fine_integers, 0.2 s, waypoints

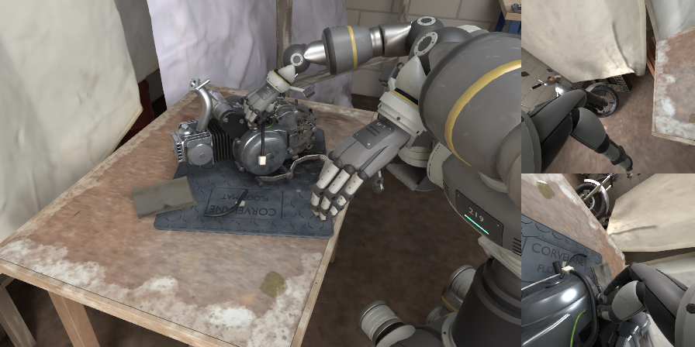R 368 -609 193, 12 -33 -94, 94 35 0, 10, tips 12 22 104, 13 54 105, 6 36 61, -8 34 55, -18 33 49. L 470 -50 391, 0 0 -100, -100 0 0, 81, tips 13 10 103, 18 -89 104, 3 -90 105, -11 -90 102, -24 -88 86. Camera 749 296 739, -32 -74 -59, -92 40 0
36815,-60851,19349,16154,23240,-2974,1040,1214,2235,10435,1261,5420,10516,561,3649,6122,-803,3391,5480,-1789,3290,4907,46988,-5007,39142,22217,-22195,1,8060,1263,1036,10329,1773,-8906,10425,334,-8956,10524,-1054,-9010,10210,-2359,-8791,8572

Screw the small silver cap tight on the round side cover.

36813,-60929,19353,12821,24974,-2362,915,1225,2366,10431,1235,5389,10506,557,3652,6206,-808,3388,5509,-1790,3311,4967,46956,-5061,39167,22230,-22200,1,8060,1263,1036,10330,1773,-8906,10425,334,-8956,10524,-1054,-9010,10210,-2359,-8791,8572
